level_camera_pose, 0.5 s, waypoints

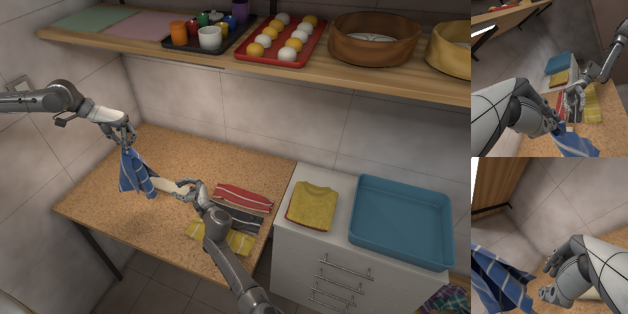R -257 808 680, -92 22 32, 30 -11 95, 25, tips 15 30 134, 26 71 136, 7 71 135, -11 43 71. L -398 611 713, 11 99 -4, -99 10 -10, 0, tips 18 -47 134, 28 -54 136, 6 -59 133, -11 -47 60. Base. Camera 1806, -4 69 72, 100 5 0
R436702420408522532530489595025t500500500i500500500m500500500r500500500 L401653428511599496401510490000t500500500i500500500m500500500r500500500 B500500500

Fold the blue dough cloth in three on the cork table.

R431703432404520522518480596025t500499500 Lt502483494i495511495m500504498
